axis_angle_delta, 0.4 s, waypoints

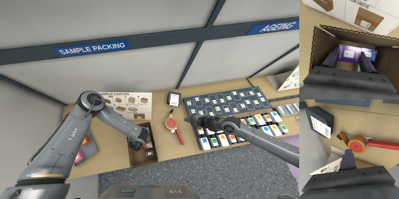R 372 -277 983, 30 41 -86, -82 -34 -45, 0. L 281 112 922, 34 15 -93, 22 -97 -8, 63. Base. Head 0 67. Camera 218 0 1732, 39 0 -92, 0 -100 0

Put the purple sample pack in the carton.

right position: 0.0 0.0 0.0; rotation: 0.87 -0.47 0.13 0.1
left position: 0.1 0.1 -5.5; rotation: 0.44 -0.81 -0.40 0.8; gripper: 5.6
base: 0.0 0.0 0.0
